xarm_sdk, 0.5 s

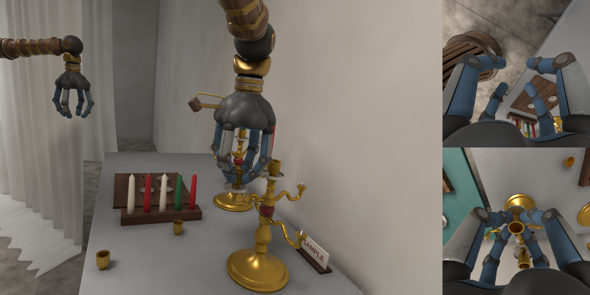R 537 -562 272, 0 0 -100, 98 20 0, 25, tips 0 -22 179, 22 1 179, -1 22 179, -22 -1 179. L 471 359 259, 0 0 -100, 66 75 0, 59, tips 0 40 179, 39 0 179, 0 -39 179, -39 0 179. Camera 93 -936 468, 69 68 -24, 71 -69 11
right.set_servo_cartesian([536.8, -562.1, 271.9, -179.8, 0.2, 101.6])
right.set_gripper_position(109)
right.move_thumb(0.0, -22.5, 178.7)
right.move_index(22.2, 0.8, 178.7)
right.move_middle(-0.9, 22.1, 178.6)
right.move_ring(-22.3, -0.5, 179.0)
left.set_servo_cartesian([471.0, 358.9, 258.8, -180.0, 0.2, 138.7])
left.set_gripper_position(258)
left.move_thumb(0.0, 39.7, 178.7)
left.move_index(39.4, 0.0, 178.9)
left.move_middle(0.0, -39.3, 178.9)
left.move_ring(-39.3, 0.0, 178.9)

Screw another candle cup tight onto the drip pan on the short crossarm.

right.set_servo_cartesian([535.8, -561.8, 270.9, -179.9, -0.1, 48.2])
right.set_gripper_position(46)
right.move_thumb(0.0, -13.2, 174.2)
right.move_index(7.7, 1.5, 171.8)
right.move_middle(0.8, 8.0, 171.6)
right.move_ring(-7.8, -1.1, 171.7)
left.set_servo_cartesian([471.0, 359.0, 259.0, -179.9, 0.3, 138.7])
left.move_thumb(0.0, 40.5, 178.6)
left.move_index(39.3, 0.0, 178.9)
left.move_middle(0.0, -39.2, 178.9)
left.move_ring(-39.3, 0.0, 179.0)
